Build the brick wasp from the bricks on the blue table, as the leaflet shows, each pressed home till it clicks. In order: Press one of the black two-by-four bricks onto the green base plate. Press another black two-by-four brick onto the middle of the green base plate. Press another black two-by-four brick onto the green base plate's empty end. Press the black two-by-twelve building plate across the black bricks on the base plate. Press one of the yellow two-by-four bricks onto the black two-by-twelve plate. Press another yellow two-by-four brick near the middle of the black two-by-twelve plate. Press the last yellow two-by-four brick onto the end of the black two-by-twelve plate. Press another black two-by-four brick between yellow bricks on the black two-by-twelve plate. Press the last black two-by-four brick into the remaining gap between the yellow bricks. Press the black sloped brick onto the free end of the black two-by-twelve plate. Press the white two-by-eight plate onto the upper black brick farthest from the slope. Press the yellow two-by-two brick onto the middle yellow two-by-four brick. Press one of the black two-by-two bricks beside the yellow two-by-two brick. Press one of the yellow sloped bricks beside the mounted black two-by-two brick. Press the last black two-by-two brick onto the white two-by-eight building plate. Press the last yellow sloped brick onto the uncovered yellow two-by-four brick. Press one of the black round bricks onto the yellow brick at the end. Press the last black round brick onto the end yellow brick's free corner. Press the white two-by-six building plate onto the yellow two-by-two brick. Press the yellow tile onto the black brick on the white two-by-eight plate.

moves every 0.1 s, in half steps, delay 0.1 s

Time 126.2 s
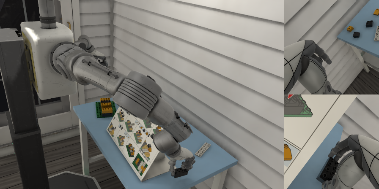C527 R550687448500600498589501546058t513514634i526590635m508588635r489543565e499569391 L432665669500600500402500479049t511494634i516405635m507453580r489456571e326628634

R510384506496508500500t503539490
R507382505497506501500t503539490r500501498
R502384501497506501500t503539490
R500384500500504500500t503539490r500501499
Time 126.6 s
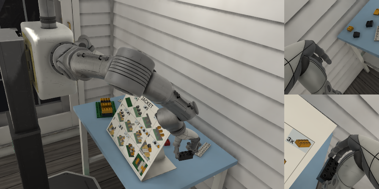C527 R553664449500600495591502541058t513514634i526590635m507588635r489545562e492553390 L432665669500600500402500479049t511494634i516405635m507453580r489456571e326628634

R496384500501502498500t503539490r499502499
R494384504t503539490
R484388517503502499500t503539490
R473396534t503539490
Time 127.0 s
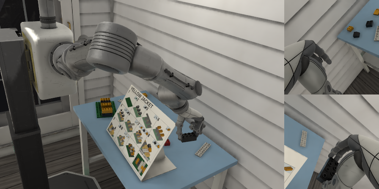C527 R553640449501600494592501538058t513514634i526590635m507588635r489547560e481539390 L432665669500600500402500479049t511494634i516405635m507453580r489456571e326628634

R458416554t503539490
R447436571499498502500t503539490
R440460583500496504500t503539490
R437476591500496504500t503539490
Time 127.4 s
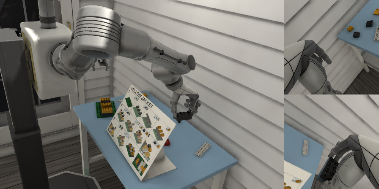C527 R545622460501600495592501538058t513514634i526590635m507588635r488547560e475532391 L432665669500600500402500479049t511494634i516405635m507453580r489456571e326628635

R435490594500494504500t503539489
R435492594500494506500t503539489
R435494594501492509500t503539490
R437494595501490509500t503539490
